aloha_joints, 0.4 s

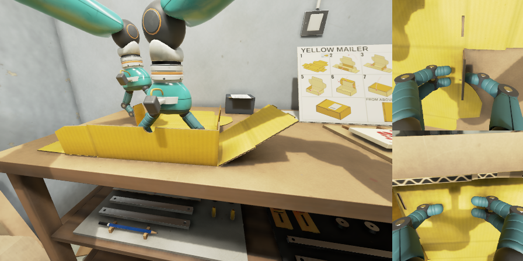R joints 132 15 -110 74 117 -61 -15, 477 121 1, 2 0 -100, -3 100 0, 46, tips 0 -33 129, 12 30 129, -12 31 130. L joints 114 61 -99 67 115 -73 -65, 622 259 33, -3 -13 -99, 0 99 -13, 21, tips 0 19 130, 12 -18 130, -12 -18 131. Torso joints 392. Base. Head 10 20. Camera 187 15 158, 93 16 -34, 17 -99 0
[1.994, 1.065, -1.721, 1.169, 2.010, -1.266, -1.136, 0.16, 0.000, 0.019, 0.130, 0.012, -0.018, 0.130, -0.012, -0.018, 0.131, 2.310, 0.261, -1.916, 1.289, 2.033, -1.063, -0.263, 0.37, 0.000, -0.033, 0.129, 0.012, 0.030, 0.129, -0.012, 0.031, 0.130, 0.392, 0.000, 0.000, 0.000, 0.173, 0.349]

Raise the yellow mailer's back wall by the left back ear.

[1.992, 1.058, -1.718, 1.148, 2.016, -1.275, -1.144, 0.14, 0.000, 0.016, 0.130, 0.012, -0.016, 0.130, -0.012, -0.016, 0.131, 2.290, 0.244, -1.927, 1.267, 2.028, -1.061, -0.269, 0.40, 0.000, -0.032, 0.132, 0.012, 0.036, 0.133, -0.012, 0.034, 0.134, 0.391, 0.000, 0.000, 0.000, 0.172, 0.349]
